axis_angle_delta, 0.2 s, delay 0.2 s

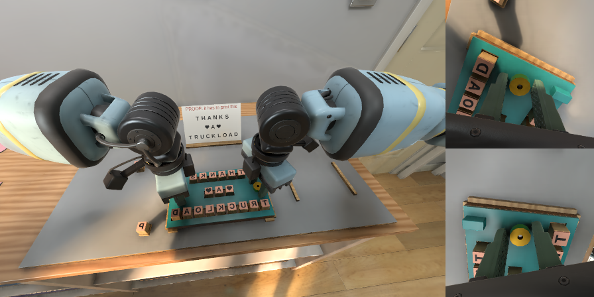R 425 -87 866, 0 0 -100, -90 -44 0, 31. L 405 103 867, 0 1 -100, 94 34 0, 31. Base. Head 0 47. Camera 221 0 1222, 68 0 -73, 0 -100 0

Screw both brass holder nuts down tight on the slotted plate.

right position: 0.0 0.0 0.0; rotation: 0.00 0.00 1.00 46.3
left position: 0.1 0.1 0.0; rotation: 0.00 0.00 1.00 46.3
base: 0.0 0.0 0.0
head: -0.1 0.0
